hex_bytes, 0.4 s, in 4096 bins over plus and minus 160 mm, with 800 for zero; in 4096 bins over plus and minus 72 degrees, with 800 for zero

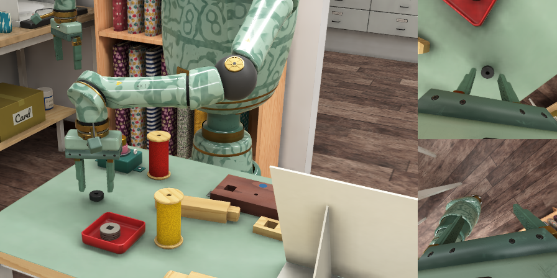R -408 493 1685, 0 100 0, -63 0 77, 110. L -224 595 1095, 0 100 0, -100 0 1, 49. Base. Camera 1432, 1 40 92, 100 -3 0

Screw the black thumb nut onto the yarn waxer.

80080080080080080000080280B8DE8008008008D0800800800
